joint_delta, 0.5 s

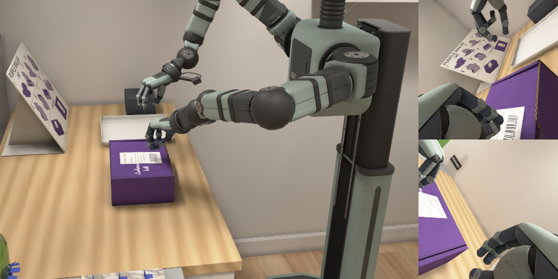R joints 135 7 -16 120 -44 30 -43, 534 -191 967, 31 14 -94, 86 38 34, 15, tips 13 26 104, 20 53 105, 5 53 105, -8 34 55. L joints 87 36 77 108 22 24 -81, 525 -8 918, 21 -22 -95, -66 69 -31, 0, tips 11 -38 102, 20 -41 105, 3 -42 106, -11 -43 102. Torso joints 743. Base. Camera 691 1383 1530, -20 -90 -39, -98 20 3

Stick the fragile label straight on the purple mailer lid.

R500500500499500500500525t500488500i500513500m500512500r500500500 L566719521604555381473541t501526501i499475500m500477500r500478500 B500500500
